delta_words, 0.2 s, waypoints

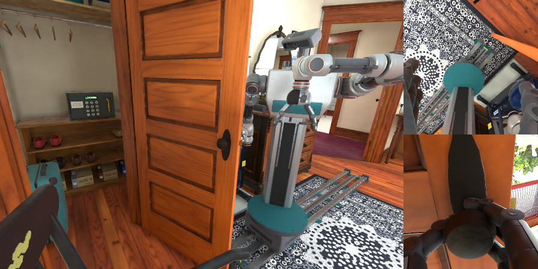R 166 295 941, -54 0 -84, 84 -1 -54, 19, tips 0 -24 142, 23 1 144, 0 13 145, -23 -2 142. L 401 177 789, 0 100 0, -94 0 35, 126, tips 0 76 145, 23 -74 147, 0 -74 147, -23 -74 147. Base. Camera 1206, 1 29 96, 100 -3 0

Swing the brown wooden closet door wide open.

R right 32 down 1 away 61 ccw 5 tipleft 1 close 15t500525489i500491496m500478490r500494497 L right 0 tipaway 0 B500500500
